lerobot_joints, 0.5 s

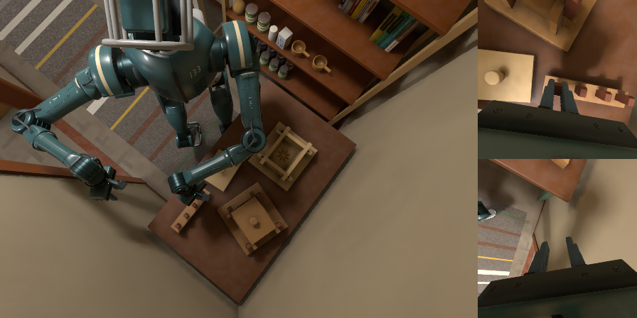R joints 71 72 -57 123 -105 96 -31, 431 -329 217, 33 -9 -94, 92 -20 34, 34. L joints 78 0 -89 75 -120 96 -65, 505 -32 89, 27 22 -94, 64 -77 1, 13. Torso joints 405. Base. Camera 517 121 1152, -13 3 -99, 20 98 0
{"right_j1.pos": 70.7, "right_j2.pos": 72.1, "right_j3.pos": -57.4, "right_j4.pos": 122.9, "right_j5.pos": -105.2, "right_j6.pos": 95.7, "right_j7.pos": -31.2, "right_grip.pos": 31, "left_j1.pos": 78.4, "left_j2.pos": -0.4, "left_j3.pos": -88.9, "left_j4.pos": 74.9, "left_j5.pos": -120.3, "left_j6.pos": 96.4, "left_j7.pos": -65.5, "left_grip.pos": 12, "t1.pos": 404.9, "forward.pos": 0.0, "left.pos": 0.0, "turn_left.pos": 0.0}

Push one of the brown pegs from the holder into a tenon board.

{"right_j1.pos": 71.1, "right_j2.pos": 72.2, "right_j3.pos": -58.0, "right_j4.pos": 123.0, "right_j5.pos": -105.3, "right_j6.pos": 95.4, "right_j7.pos": -31.1, "right_grip.pos": 31, "left_j1.pos": 91.9, "left_j2.pos": -0.1, "left_j3.pos": -87.3, "left_j4.pos": 76.4, "left_j5.pos": -107.6, "left_j6.pos": 101.5, "left_j7.pos": -65.9, "left_grip.pos": 0, "t1.pos": 406.2, "forward.pos": -0.1, "left.pos": 0.0, "turn_left.pos": 0.0}
